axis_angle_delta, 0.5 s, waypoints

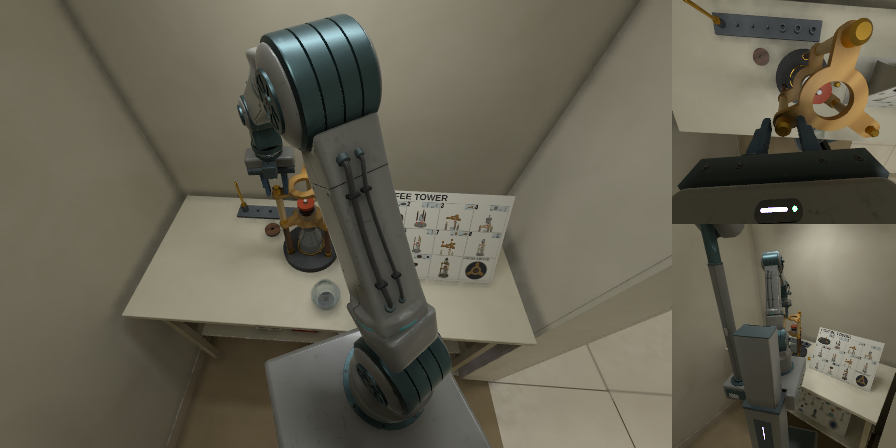R 550 96 332, 0 0 -100, -25 -97 0, 36. Base. Head -19 52. Camera -5 125 861, 58 -21 -79, -33 -94 0

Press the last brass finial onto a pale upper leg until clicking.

position: -0.4 -1.0 5.5; rotation: -0.02 -0.07 1.00 8.9
base: 0.0 0.0 0.0
